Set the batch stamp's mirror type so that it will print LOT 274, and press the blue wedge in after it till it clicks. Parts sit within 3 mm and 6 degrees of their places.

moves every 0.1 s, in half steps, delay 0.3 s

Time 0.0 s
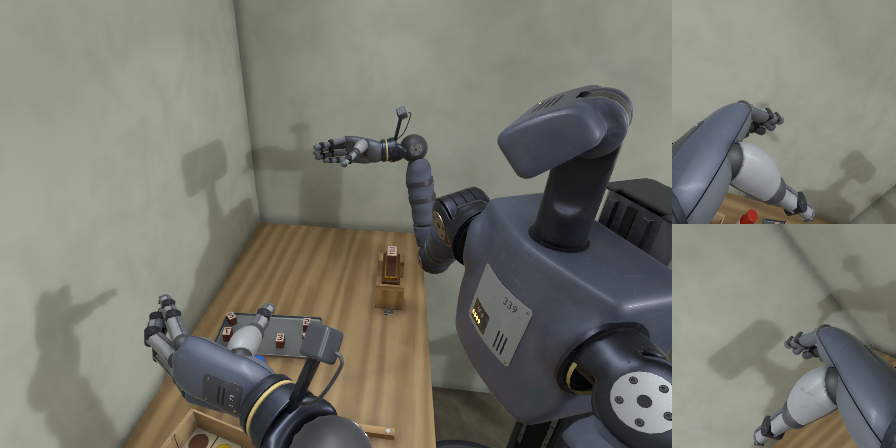C531 R497594493420513441440496580096t515488623i521606624m504606625r487607622l472604602e569664477 L464581337482515597597521515096t515512623i521394624m504394625r487393622l472396602e529653284

hold
R500496500 L500496500
R500488500e500488500 L500488500e500488500
R500476500e500476498 L500476500e502476500
R502464500e500464498 L502464500e502464500
R502456500e500456502 L502456500e498456500
R500446500e498450510 L500446500e494450499
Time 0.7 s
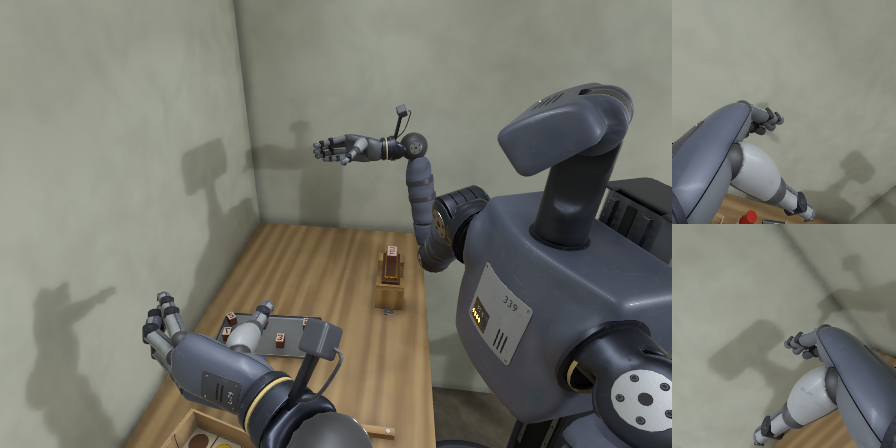C531 R497592493420513441440496580096t515488623i521606624m504606625r487607622l472604602e569663478 L464579337482515597597521515096t515512623i521394624m504394625r487393622l472396602e529652284

R500448500e498452508 L500448500e494450499
R500454500e500456502 L500456500e498456500
R500458498e500458498 L500460498e500458500
R500458498e500458498 L500458498e500458500
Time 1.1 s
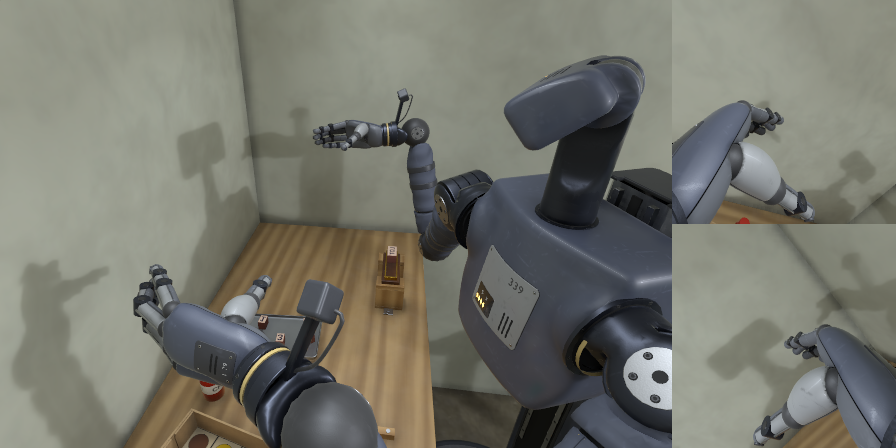C531 R497581493420513441440496580096t515488623i521606624m504606625r487607622l472604602e569654479 L464569337482514597597521515096t515512623i521394624m504394625r487393622l472396602e529643284

R500458500e500458498 L500456500e500458500
R500458500e500458500 L500456500e500458500
R500462500e500460498 L500460500e502460500
R500462500e500460498 L500462500e502462500
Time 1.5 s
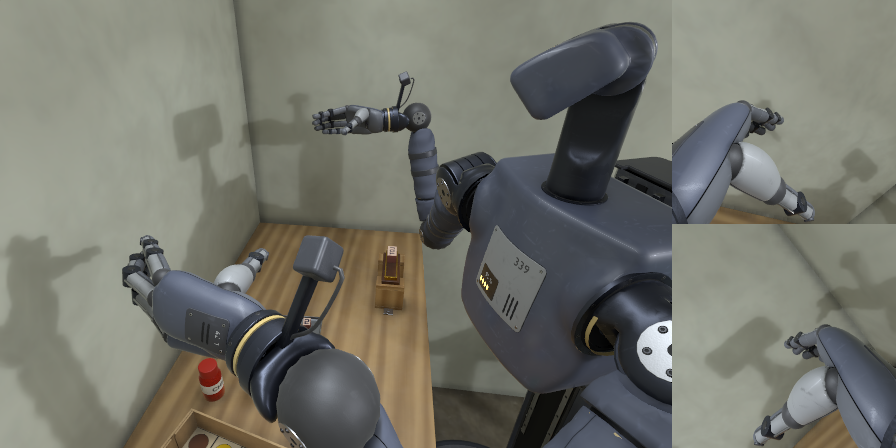C531 R497572493420513441440496580096t515488623i521606624m504606625r487607622l472604602e569644479 L464559337482515597597521515096t515512623i521394624m504394625r487393622l472396602e528633284

R500460500e500460498 L500462500e502460500
R500456500e500458500 L502458500e500458500
R500458500e500458500 L502458500e500458500
R500458500e500458500 L500458500e500458500
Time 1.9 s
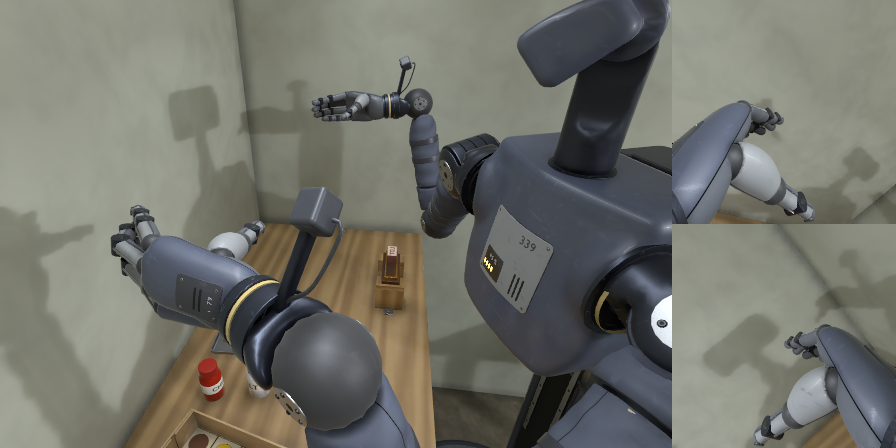C531 R497563493420513441440496580096t515488623i521606624m504606625r487607622l472604602e569635479 L464551337482515597597521515096t515512623i521394624m504394625r487393622l472396602e528624284

R500458500e500460498 L500458500e500458500
R500460498e501460496 L500460500e502460500
R500470498e502466490 L500470498e508466502
R502482500e502478490 L500482498e508480502
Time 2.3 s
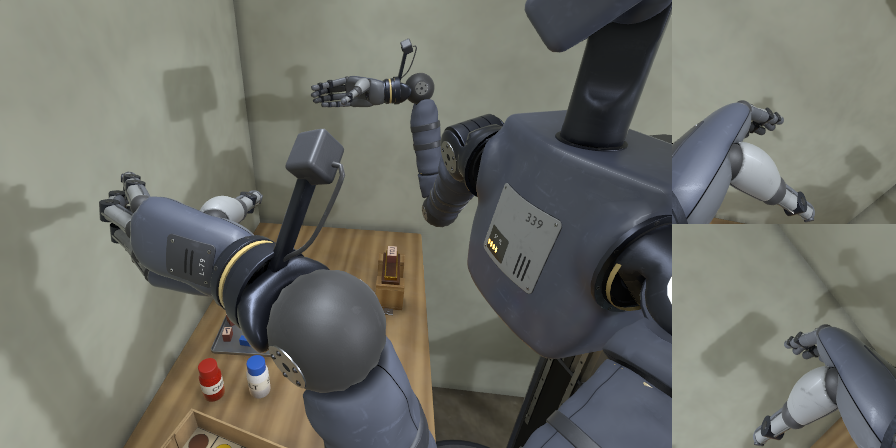C531 R497554493420513441440496580096t515488623i521606624m504606625r487607622l472604602e569626479 L464541337482515597597521515096t515512623i521394624m504394625r487393622l472396602e528615284

R502492500 L500492500
hold
hold
L500498500
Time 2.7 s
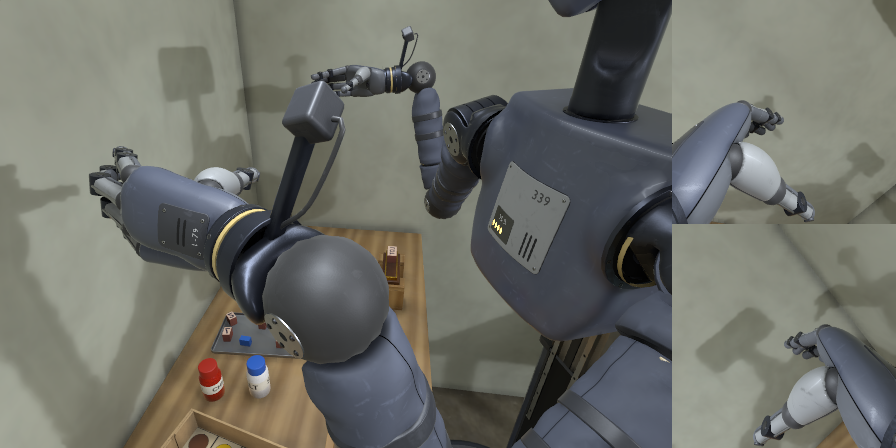C531 R497549493420513441440496580096t515488623i521606624m504606625r487607622l472604602e569619477 L464536337482515597597521515096t515512623i521394624m504394625r487393622l472396602e530608284

R500498500
B499500501
B493500509
B482500524
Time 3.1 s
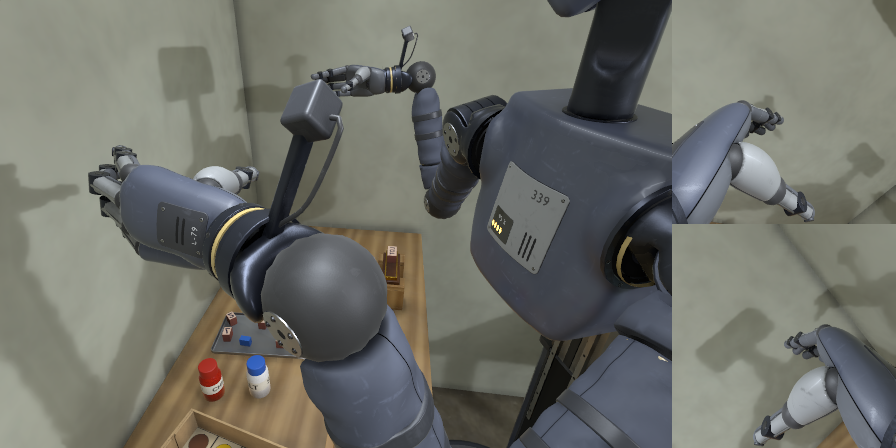C531 R497549493420513441440496580096t515488623i521606624m504606625r487607622l472604602e569619477 L464536337482515597597521515096t515512623i521394624m504394625r487393622l472396602e529608284

R504498499 B470499541
L513494497 B460498555
R511494496 L515494495 B453497564
B449497569
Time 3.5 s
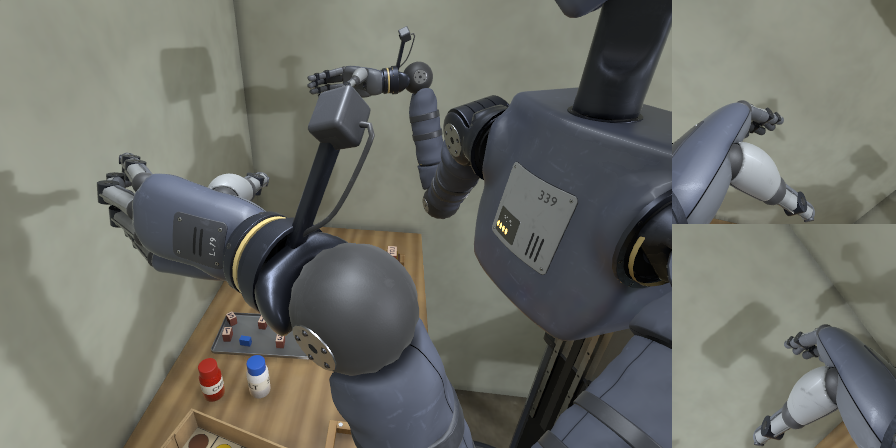C531 R495549490423513438437496577096t515488623i521606624m504606625r487607622l472604602e570619477 L469537333478515596596521519096t515512623i521394624m504394625r487393622l472396602e535608283

B447496571
B448497569
B453497562
R500500502 B461498552
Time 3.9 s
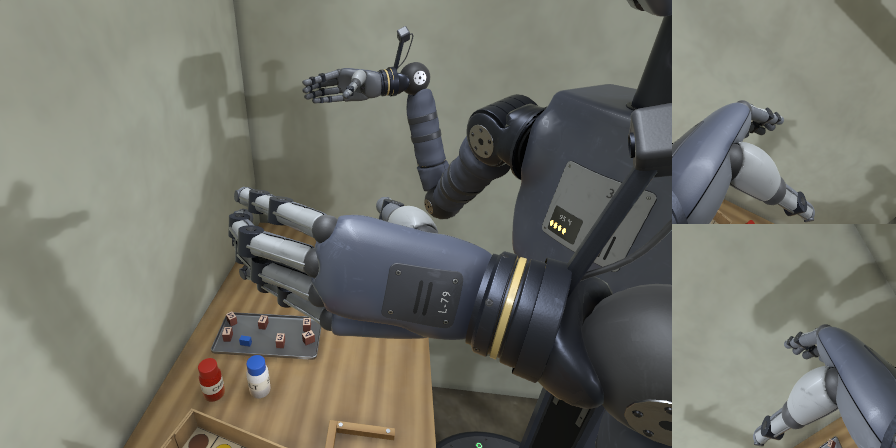C531 R496548474436513424423495564096t515488623i521606624m504606625r487607622l472604602e569619477 L501536315459514590590521537096t515512623i521394624m504394625r487393622l472396602e571608279

B470498540
R492502498 L490502498 B481499524
B492499509
R494502501 L490502500
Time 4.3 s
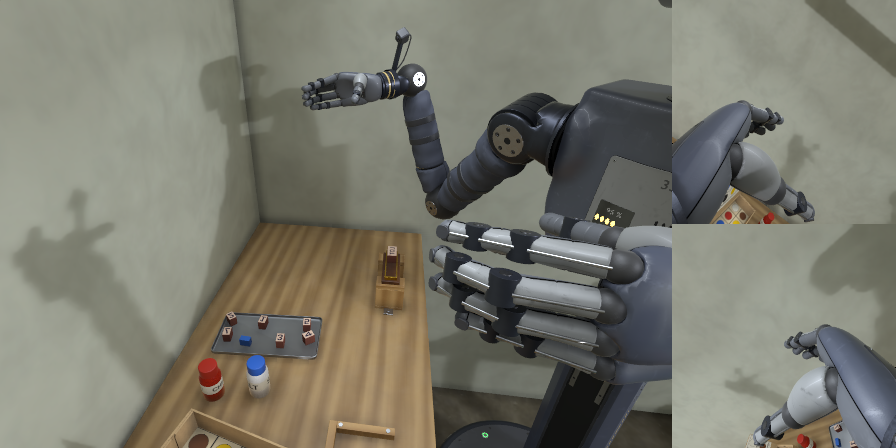C531 R498548461451513414413495549096t515488623i521606624m504606625r487607622l472604602e569619476 L531535305444514581582521553096t515512623i521394624m504394625r487393622l472396602e609608283

R496502501
hold
hold
hold
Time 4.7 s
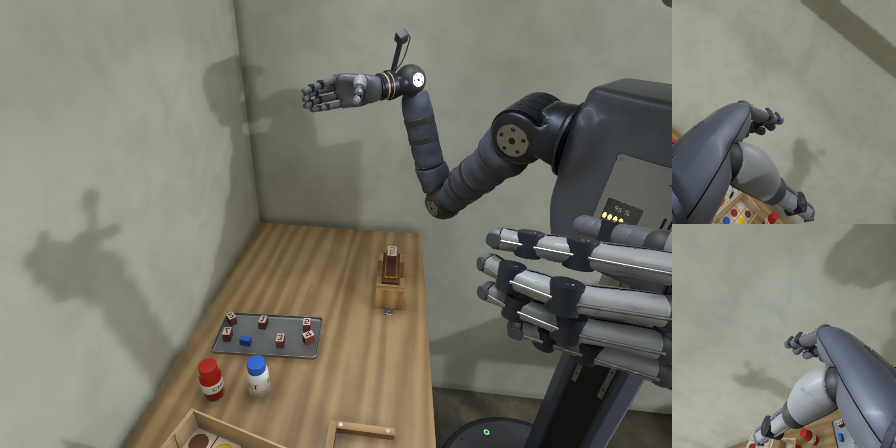C531 R498549460453513413412496547096t515488623i521606624m504606625r487607622l472604602e569619476 L535536304442515580581521555096t515512623i521394624m504394625r487393622l472396602e617608285

hold
hold
hold
L500500500
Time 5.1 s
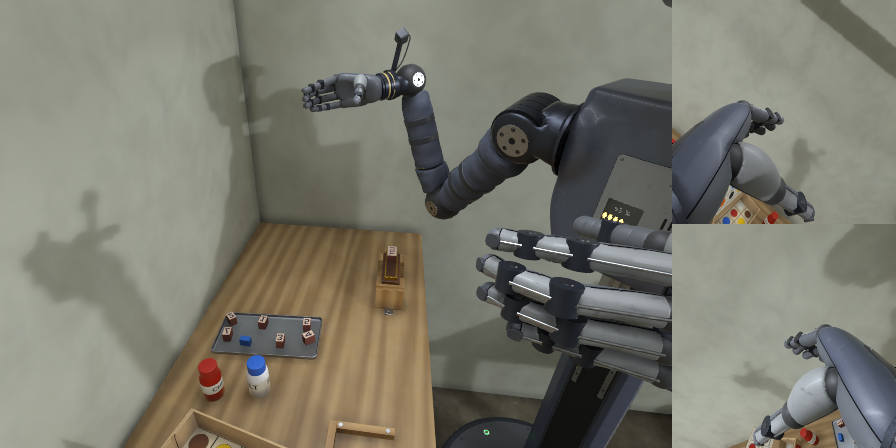C531 R498548460453513412412496547096t515488623i521606624m504606625r487607622l472604602e569619476 L535536304442515580581521555096t515512623i521394624m504394625r487393622l472396602e617608285

hold
Ri499500500m500491500r500498500
Ri497500500m500470494r500475500l501490505
Ri495500500m501447474r501445484l504460505
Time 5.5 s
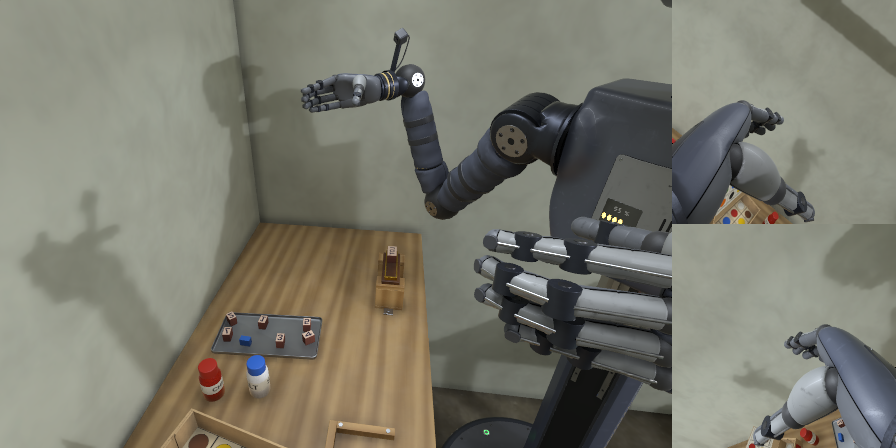C531 R498549459453513412412496546096t515488623i521606624m504606625r487607622l472604602e569619476 L535536304441515580581521555096t515512623i521394624m504394625r487393622l472396602e617608285

Ri495500500m502449453r502441459l507438484
Rm502470457r502461446l506448457
Rr502487462l503475456
Rl500497475
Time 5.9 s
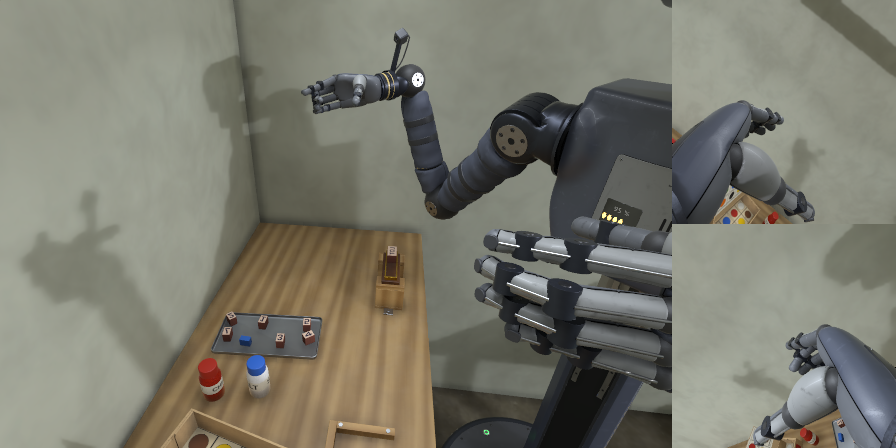C531 R498549459453513412412496546081t515488623i517605624m505562610r488565615l474578610e569619476 L535536304441515580581521555096t515512623i521394624m504394625r487393622l472396602e617608285

Rm500499498r500500495l500500493
R494502499t500505501i500490501r500500498l500501495
R474506490503502497500t500512502i500483502
R451514481506504493500t500513501i500484501
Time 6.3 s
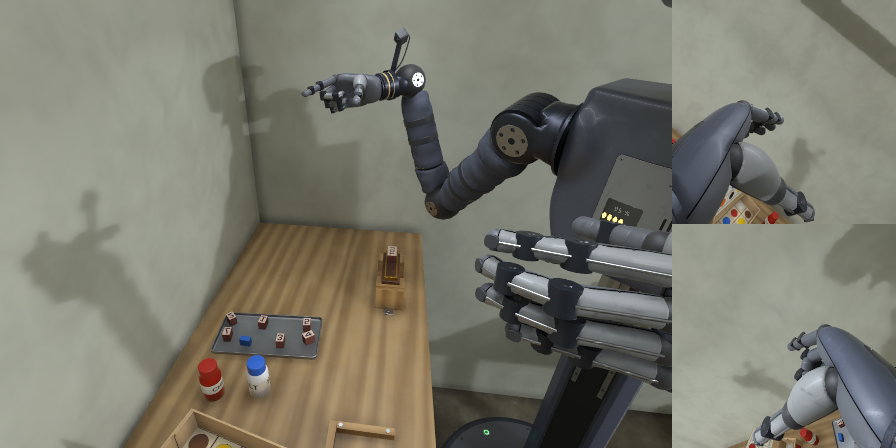C531 R498549459453513412412496546072t515488623i515605624m506544575r490540568l478539564e569619476 L535536304441515580581521555096t515512623i521394624m504394625r487393622l472396602e617608285

R432534473510506492500t500513500i500487500
R425554471513508489500t500510500i500488500l501500500
R428570472513510487500t500511500i500490500
R436578475515510487500t500512500i500495500
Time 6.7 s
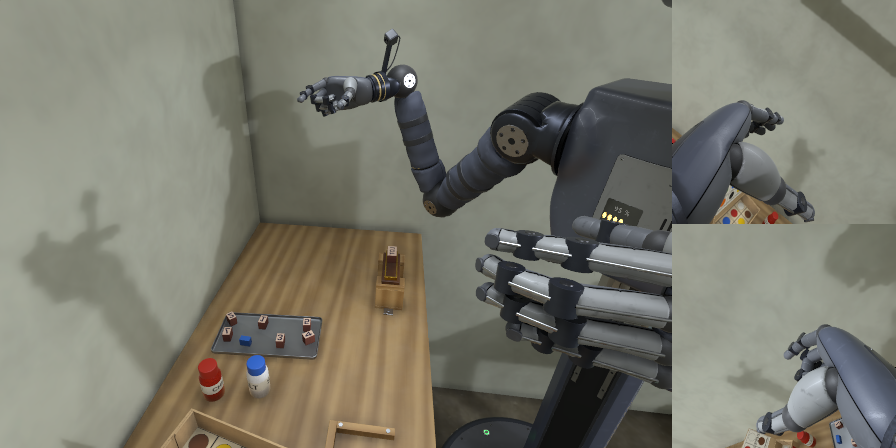C531 R490551457452517414412497548051t515500625i515588625m506543575r490540566l478539560e568618477 L535536304441515580581521555096t515512623i521394624m504394625r487393622l472396602e617608285

R442584477515510487500t500506500i500494500m500500499
R445588480516512485500t501524496i502475494m500500497r500501498l500500498
R447590480516512483500t500502500i500499500m500501500r500501500l500499500
R449590478518512484500t501510499i501494499m500501500r500500499l500499500
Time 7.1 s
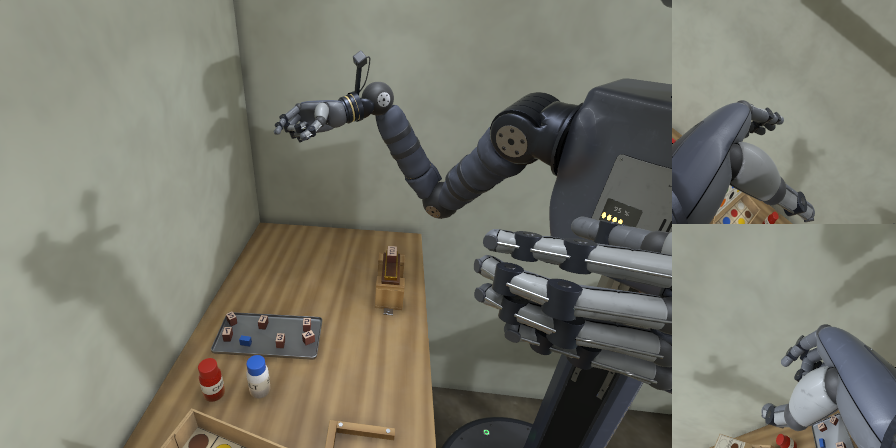C531 R475567451449530419415500553032t515514625i515578625m506543575r490540566l479539560e568618477 L535536304441515580581521555096t515512623i521394624m504394625r487393622l472396602e617608285

R453592479518512484500t499491501i499513502m500500502r500500501l500500501
R455592482518512484500
R457592482518512484500r500500501
R457592482518512485500e484504488
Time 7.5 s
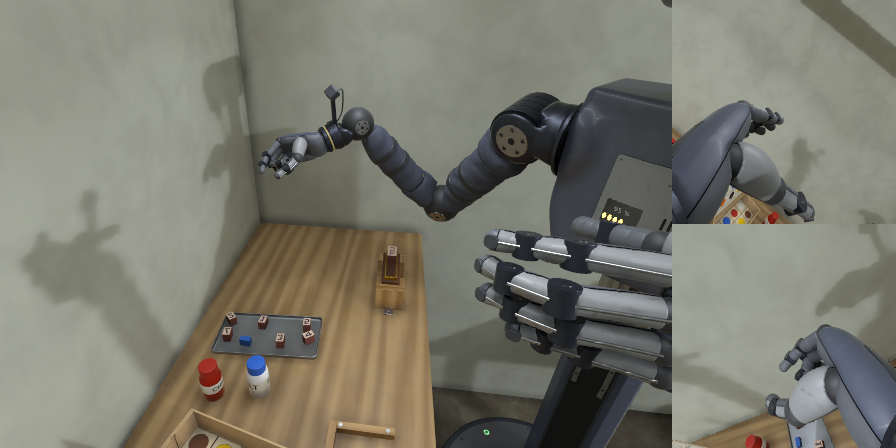C531 R464587447447546428420503560017t516524624i516568624m506544574r490541565l479539559e568620475 L535536304441515580581521555096t515512623i521394624m504394625r487393622l472396602e617608285

R459594483516512483500e483504486
R461596483516512483500e476506478
R461596483518512484500e476508472
R463596483518510485500e472508469
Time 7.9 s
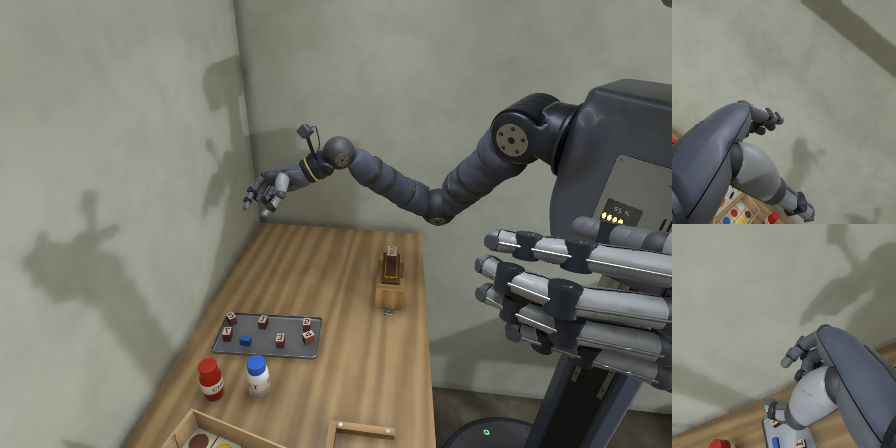C531 R454608444448561440426503567027t515517624i515576625m506543574r490540566l479539560e565621472 L535536304441515580581521555096t515512623i521394624m504394625r487393622l472396602e617608285

R463596483516510485500e471508465
R463598483516512485500e468510460
R465598484516510485500e467508456
R467598484516510485500e467506454
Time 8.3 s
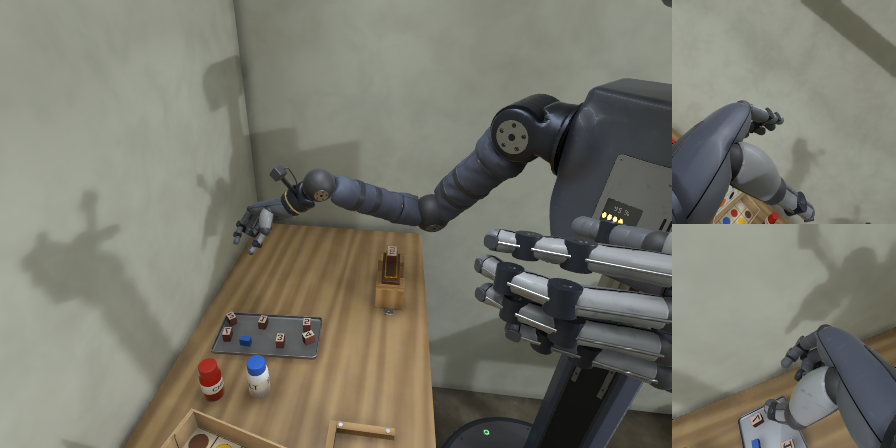C531 R446629441452573452432503573028t515517624i515576625m506543574r490540566l479539560e560622467 L535536304441515580581521555096t515512623i521394624m504394625r487393622l472396602e617608285

R467598484515510487500e466504451
R469596485513508489500
R474582488510506492500
R479562491508506493500
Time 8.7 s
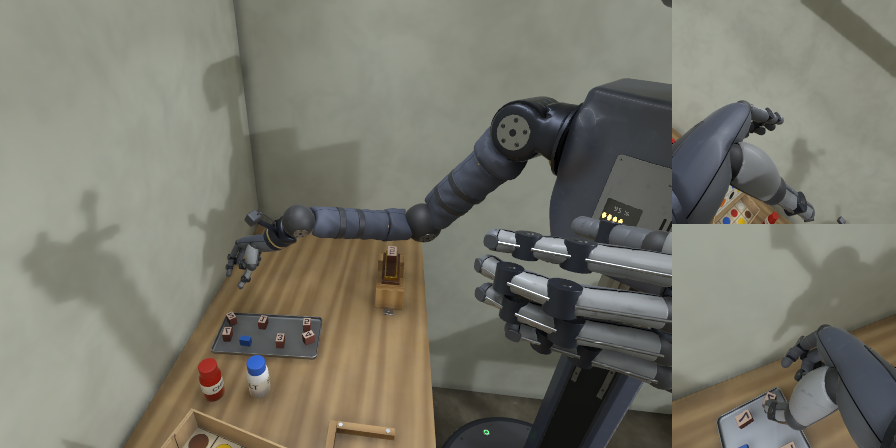C531 R438651438458583465438502578028t515517624i515576625m506543574r490540566l479539560e553624458 L535536304441515580581521555096t515512623i521394624m504394625r487393622l472396602e617608285

R489536495
R496516499502502498500
R500504502
hold
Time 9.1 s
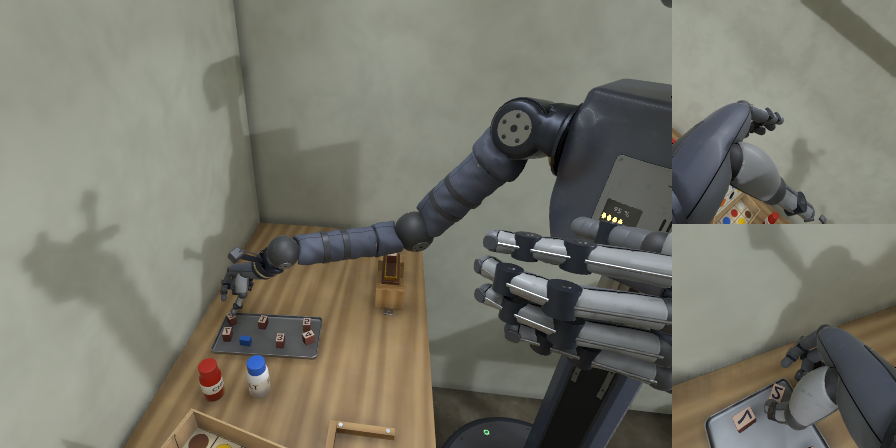C531 R433667436462588472442500581028t515517624i515576625m506543574r490540566l479539560e546624448 L535536304441515580581521555096t515512623i521394624m504394625r487393622l472396602e617608285

hold
R502514500t500506500i500496500
R504530501
R504536501
R502530500t500504500i500496500
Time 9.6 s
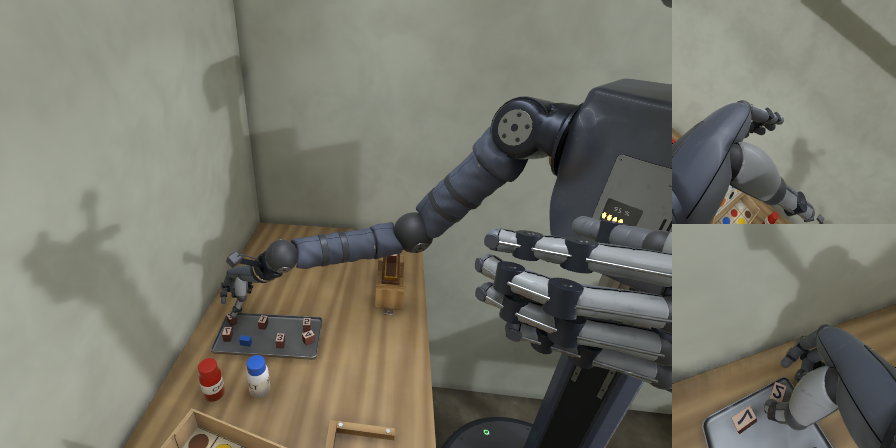C531 R433669436462588473442500582028t515517624i515576625m506543574r490540566l479539560e545624447 L535536304442515580581521555096t515512623i521394624m504394625r487393622l472396602e617608285

R502520500t500504500
R502510500i500497500
Rt500504500i500497500
R500500500t500504500i500497500
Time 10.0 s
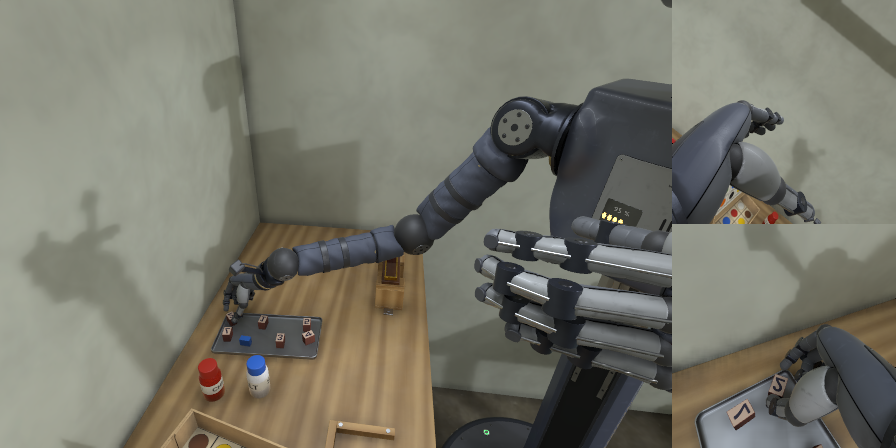C531 R433675436462588473442500582020t515523624i515572625m506543574r490540566l479539560e546624445 L535536304442515580581521555096t515512623i521394624m504394625r487393622l472396602e617608285

Rt500504500i500497500
Rt500504500i500497500
Rt500504500i500496500
Rt500502500i500498500
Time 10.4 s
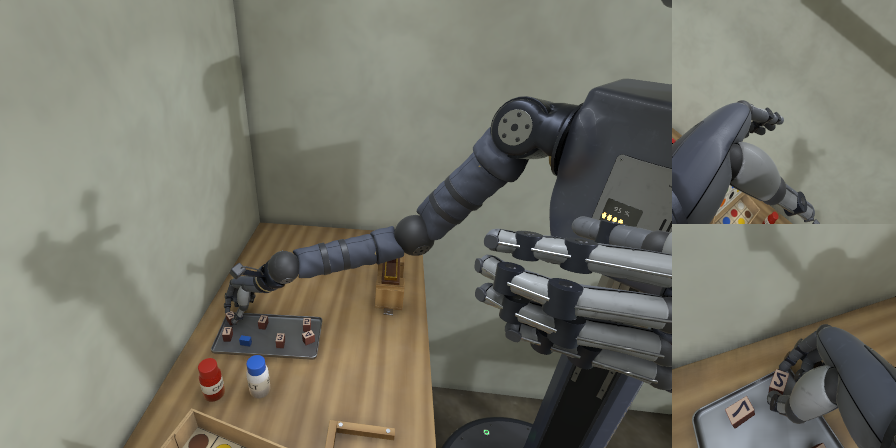C531 R434676436462588473442500582013t515527624i515568625m506543574r490540566l479539560e546625445 L535536304442515580581521555096t515512623i521394624m504394625r487393622l472396602e617608285

R500496500t501506498i501494498m500500498r500500498l500500499
R502474500t501511497i501489497m500500497r500500497l501500497
R506448501500506500500t501512496i501489497m500500497
R523434505498518500500t501512496i501488497m500500497r500500497l501501497e514504509
R543436508498532500500m500500497r500500497l501500497e522512501
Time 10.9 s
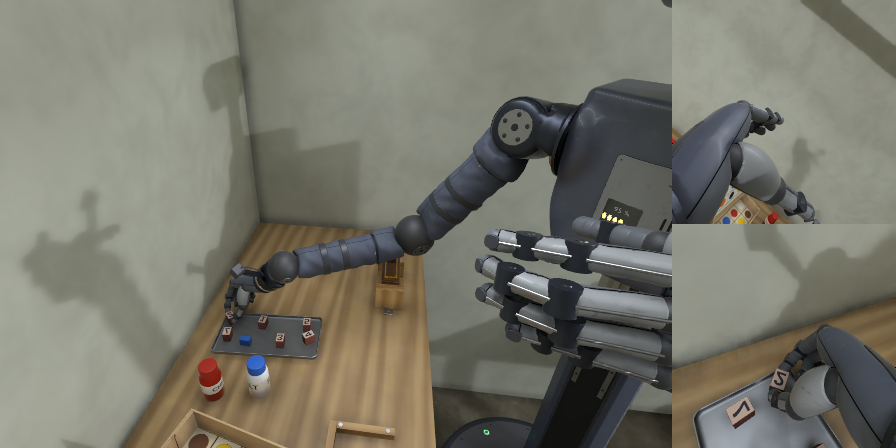C531 R433676436462588473442500582010t515530625i516567625m506543574r490540566l479539559e546625445 L535536304442515580581521555096t515512623i521394624m504394625r487393622l472396602e617608285

R557448513500538500500m500500497
R561458514500540500500t501511497m500500497r500500497l500500498
R561468514500540498500
R559472513500540498500m500500497r500501497l500500498
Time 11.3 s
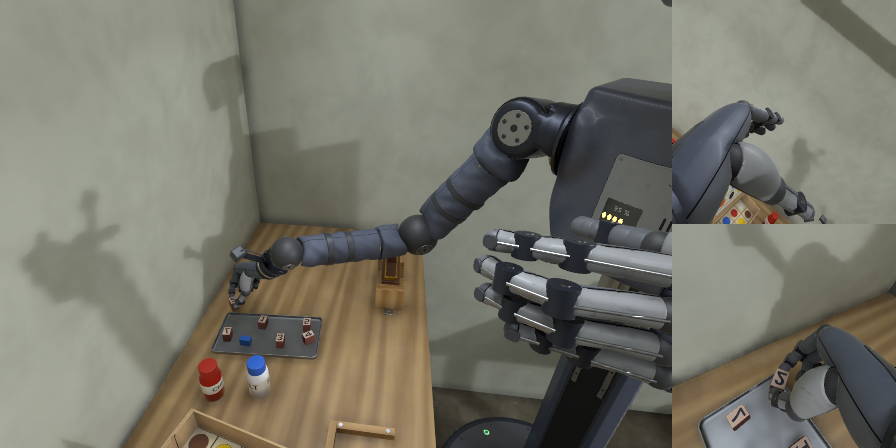C531 R438664437459588477453501588009t515531624i515566625m506544570r490540562l479540556e549626446 L535536304442515580581521555096t515512623i521394624m504394625r487393622l472396602e617608285

R558478515500540498500
R561482514500540500500m500500497r499501498l500501498
R559484513502540500500
R557486513502540498500e513508480
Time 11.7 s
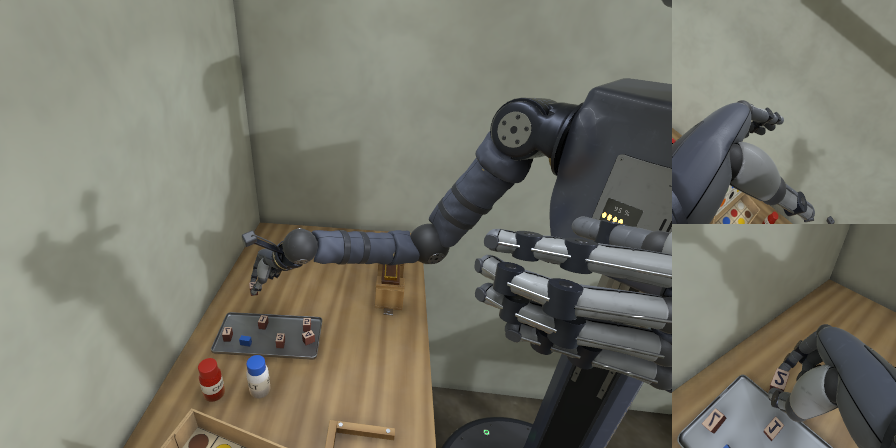C531 R451656441454588490480501598009t515531624i515566625m506544567r491540559l479540553e555630442 L535536304442515580581521555096t515512623i521394624m504394625r487393622l472396602e617608285

R555488512500540498500m500501499r500501499l500501499
R555490512500540500500
R555490512500540500500e514510456
R555490512500540498500e513508450
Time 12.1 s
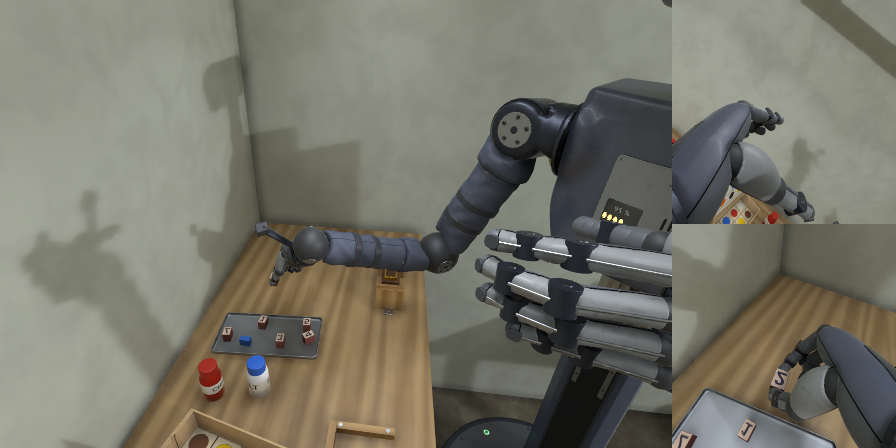C531 R463652444453588504509500600009t515531624i515566625m506544564r490541557l479541552e558632437 L535536304442515580581521555096t515512623i521394624m504394625r487393622l472396602e617608285

R553492510500540498500
R551492511500538500500
R552494514500538500500e508504463
R552494516500540500500e510500437
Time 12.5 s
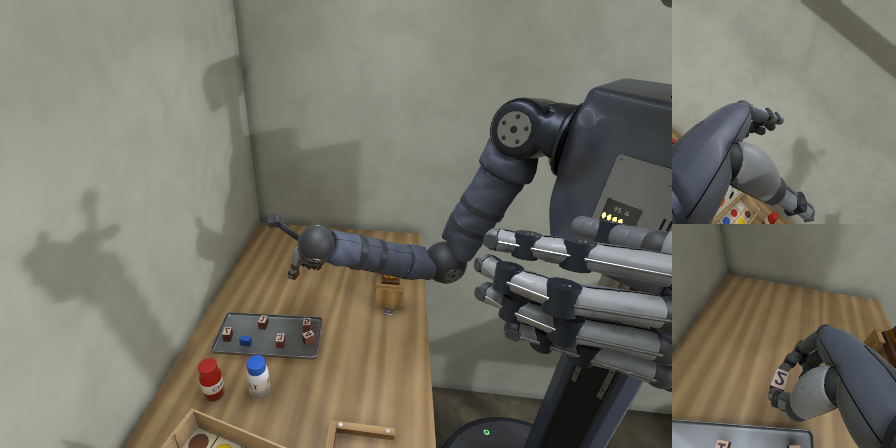C531 R475650447456588517538501593009t515531624i515566625m506545563r490542556l478541551e561634429 L535536304442515580581521555096t515512623i521394624m504394625r487393622l472396602e617608285

R553494512500540498500e507496422
R553494510502540498500e505492423
R553496512502540498500e503488431
R552496514500538500500e501484439
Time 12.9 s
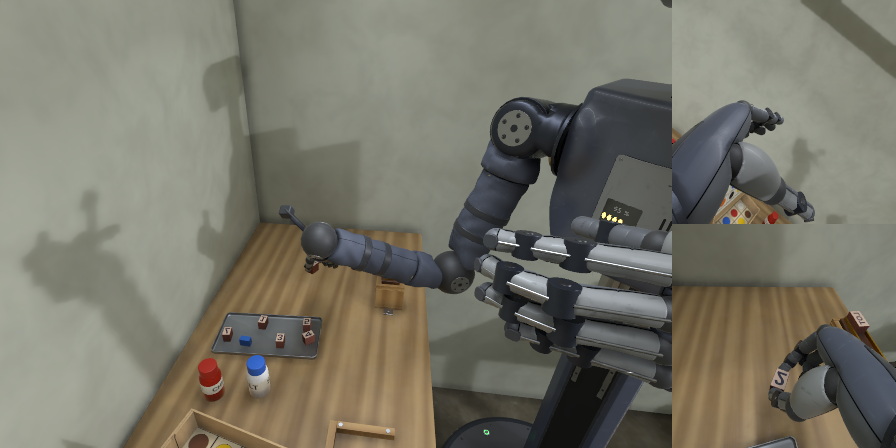C531 R487648451463588529563501578009t515531624i515566625m506545563r490542556l478541551e563635420 L535536305442515580581521555096t515512623i521394624m504394625r487393622l472396602e617608285

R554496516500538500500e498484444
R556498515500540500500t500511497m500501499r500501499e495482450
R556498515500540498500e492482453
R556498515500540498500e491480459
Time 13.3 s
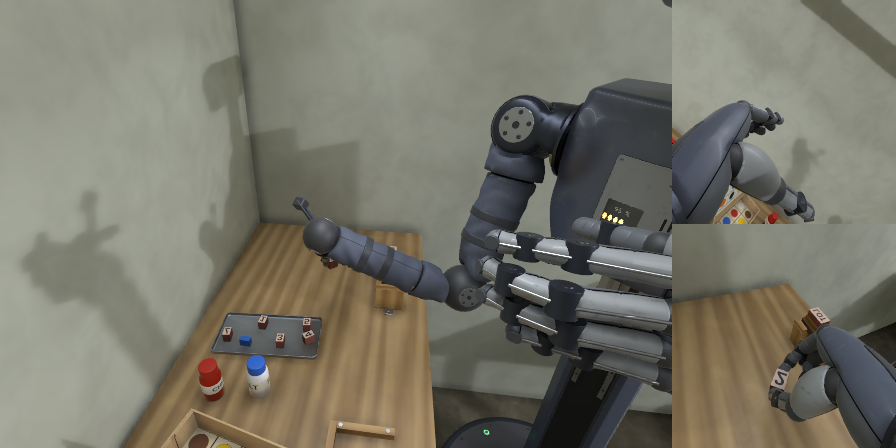C531 R499647453473588538582501557009t515531624i515566625m506545563r490542556l478541551e564632405 L535536304441515580581521555096t515512623i521394624m504394625r487393622l472396602e617608285

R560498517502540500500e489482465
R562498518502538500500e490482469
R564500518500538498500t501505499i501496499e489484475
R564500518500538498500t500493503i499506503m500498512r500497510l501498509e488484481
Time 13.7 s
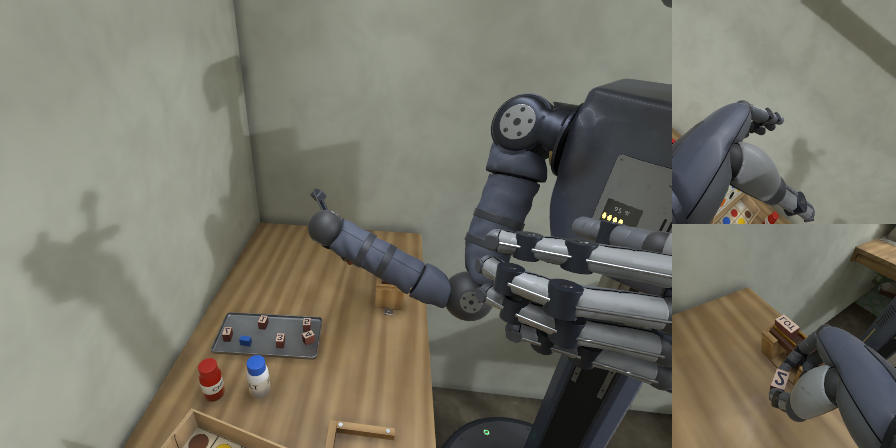C531 R511647457485589544595500531010t515531624i515566625m506545562r490543556l478541551e563628395 L535536304441515580581521555096t515512623i521394624m504394625r487393622l472396602e617608285

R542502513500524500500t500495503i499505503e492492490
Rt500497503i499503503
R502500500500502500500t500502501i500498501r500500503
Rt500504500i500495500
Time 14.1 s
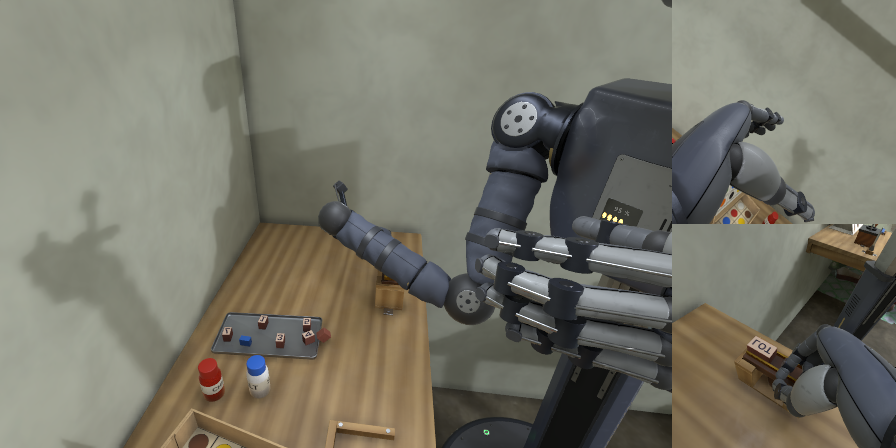C531 R525647461499588547600500502000t515541622i517556623m507544564r490542557l479541552e561625390 L535536304442515580581521555096t515512623i521394624m504394625r487393622l472396602e617608285

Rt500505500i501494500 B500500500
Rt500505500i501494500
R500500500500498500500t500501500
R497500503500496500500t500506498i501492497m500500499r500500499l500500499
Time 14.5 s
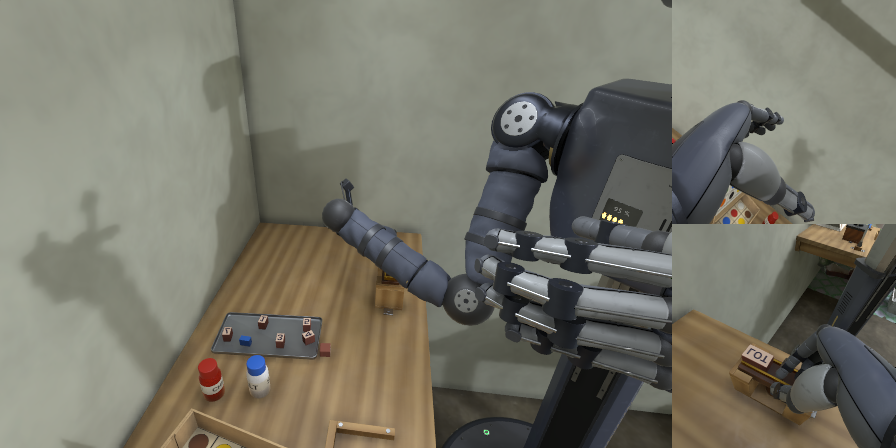C531 R528647461500588547600501498000t515538624i516558626m507543574r490540566l479539560e560625389 L535536304442515580581521555096t515512623i521394624m504394625r487393622l472396602e617608285

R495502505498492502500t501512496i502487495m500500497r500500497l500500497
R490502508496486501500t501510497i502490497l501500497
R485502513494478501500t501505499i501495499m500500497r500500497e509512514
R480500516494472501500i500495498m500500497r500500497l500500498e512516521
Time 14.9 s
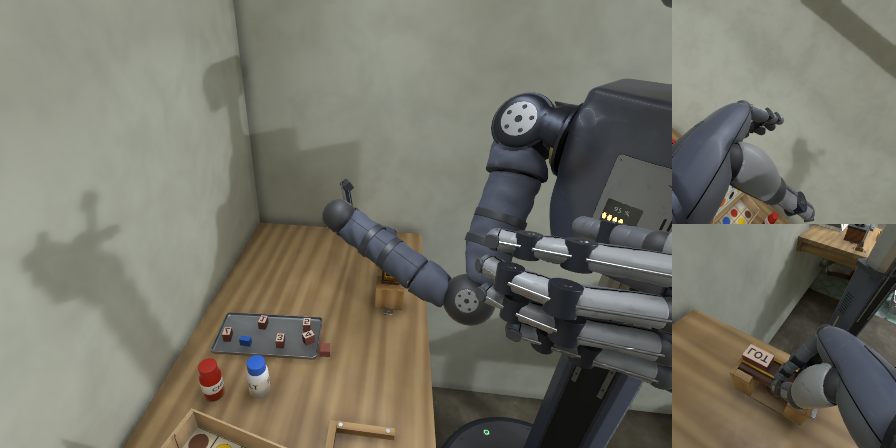C531 R527647462500588547600501500000t515541625i517553626m507543574r490540566l479539560e561625389 L535536304442515580581521555096t515512623i521394624m504394625r487393622l472396602e617608285

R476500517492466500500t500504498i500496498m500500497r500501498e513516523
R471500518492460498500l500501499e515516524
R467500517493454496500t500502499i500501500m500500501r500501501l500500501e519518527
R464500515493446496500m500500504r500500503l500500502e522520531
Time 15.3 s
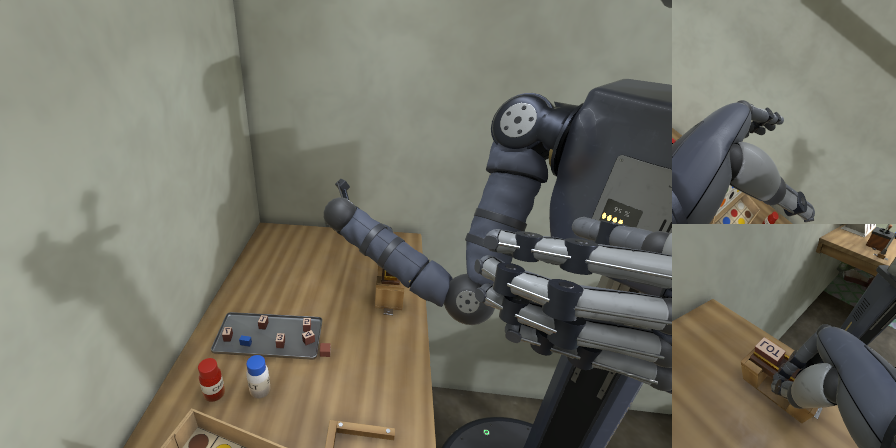C531 R524647464492590543599501515000t515541625i517552626m507544570r490540562l479539556e562627392 L535536304442515580581521555096t515512623i521394624m504394625r487393622l472396602e617608285

R460498514493440494500t500503499r500500503l500499503e525520536
R457496509494434490500m500500503r500500503e528520539
R454496504497428487500m500500502e530520541
R453496498500422484500i500501500l500500501e533520544
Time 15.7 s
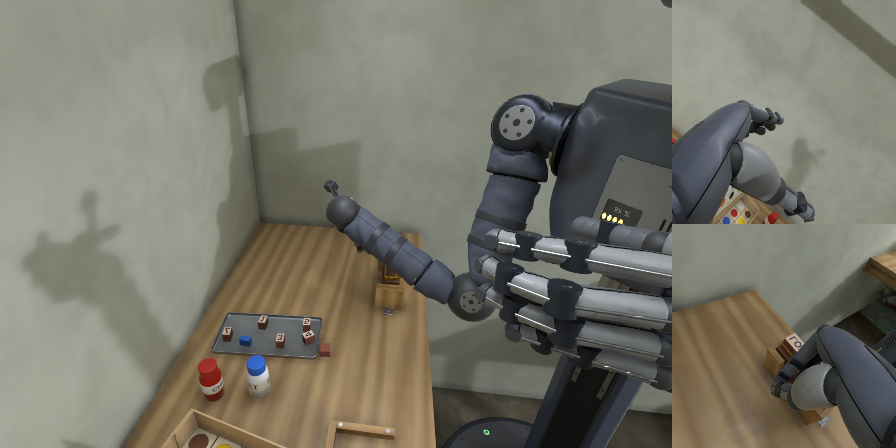C531 R516648467482593533588501547000t515539625i517550625m507543570r490541562l479540556e566631398 L535536304442515580581521555096t515512623i521394624m504394625r487393622l472396602e617608285

R456496488502418480500t500504499e536518549
R457496480505412477500e540516552
R461498473508408473500e541514554
R466502462512404472500e543512555
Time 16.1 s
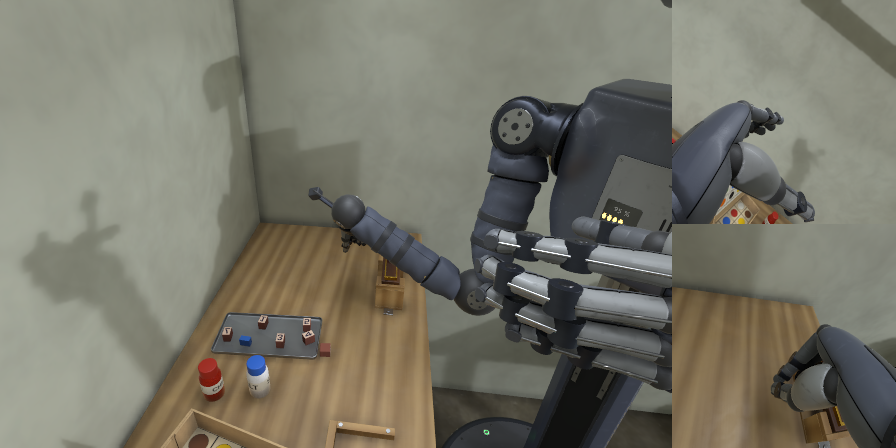C531 R506647468478596519552496585000t515539625i517550625m507543573r490541565l479539559e572635407 L535536304442515580581521555096t515512623i521394624m504394625r487393622l472396602e617608285

R472508453517402469500
R477512446520400467500
R484518443520400467500i500502500e543502557
R489524440521400470500t500503499e540500552
